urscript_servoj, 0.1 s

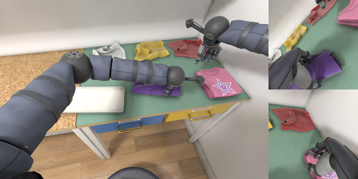R joints 99 40 -106 83 -116 76 -90, 663 -271 932, -1 8 -100, 76 -64 -6, 21, tips 15 29 124, 21 65 125, 4 65 126, -13 65 121, -28 67 110. L joints 81 -1 -99 82 43 -78 91, 550 -118 835, 2 0 -100, -100 3 -2, 52, tips 17 -11 125, 21 -78 125, 4 -77 125, -12 -76 121, -27 -73 109. Torso joints 643. Base. Head 5 52. Camera 125 6 1348, 61 5 -79, 9 -100 0
servoj([1.7263, 0.6895, -1.8497, 1.4506, -2.0238, 1.3190, -1.5646]) # right
rq_move(200) # right
set_thumb([0.015, 0.029, 0.124]) # right
set_index([0.021, 0.065, 0.125]) # right
set_middle([0.004, 0.065, 0.126]) # right
set_ring([-0.013, 0.065, 0.121]) # right
set_little([-0.028, 0.067, 0.110]) # right
servoj([1.4079, -0.0149, -1.7356, 1.4373, 0.7533, -1.3593, 1.5881]) # left
rq_move(117) # left
set_thumb([0.017, -0.011, 0.125]) # left
set_index([0.021, -0.078, 0.125]) # left
set_middle([0.004, -0.077, 0.125]) # left
set_ring([-0.012, -0.076, 0.121]) # left
set_little([-0.027, -0.073, 0.109]) # left
set_torso([0.643])
set_base([0.000, 0.000, 0.0000])
set_head([0.0863, 0.9064])

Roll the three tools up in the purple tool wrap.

servoj([1.7265, 0.6898, -1.8498, 1.4514, -2.0240, 1.3192, -1.5641]) # right
set_middle([0.004, 0.065, 0.125]) # right
set_little([-0.028, 0.066, 0.110]) # right
servoj([1.4086, -0.0146, -1.7307, 1.4360, 0.7636, -1.3606, 1.5820]) # left
rq_move(255) # left
set_thumb([0.018, -0.051, 0.114]) # left
set_index([0.021, -0.055, 0.120]) # left
set_middle([0.004, -0.065, 0.122]) # left
set_ring([-0.012, -0.072, 0.121]) # left
set_little([-0.028, -0.070, 0.109]) # left
set_base([0.000, 0.000, -0.0004])
